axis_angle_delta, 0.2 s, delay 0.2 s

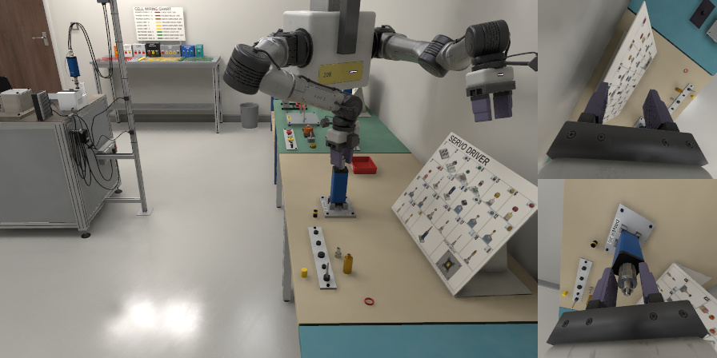R 353 -204 173, 0 0 -100, -12 99 0, 36. L 713 -75 388, 36 -3 -93, -13 -99 -2, 55. Base. Camera 1199 -976 633, -78 47 -42, 51 86 0

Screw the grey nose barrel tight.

right position: 0.0 0.0 0.0; rotation: 0.00 0.00 1.00 54.5
left position: 0.0 0.0 0.0
base: 0.0 0.0 0.0
